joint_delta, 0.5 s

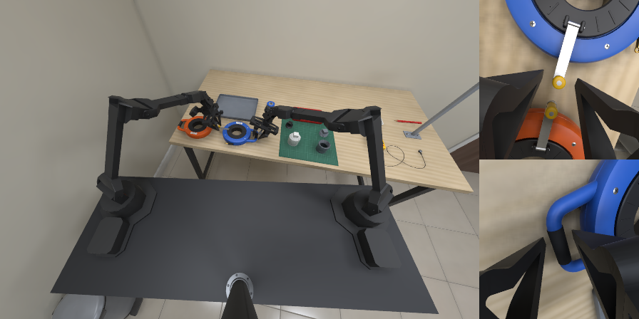R joints 41 40 77 15 48 43, 456 -68 25, 8 33 -94, 16 93 34, 30. L joints 30 40 72 18 62 104, 498 148 43, -4 -29 -96, -99 16 -1, 36. Camera -137 3 693, 54 2 -84, 4 -100 0

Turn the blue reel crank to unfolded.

R488439520497547502500 L486454480495562500530
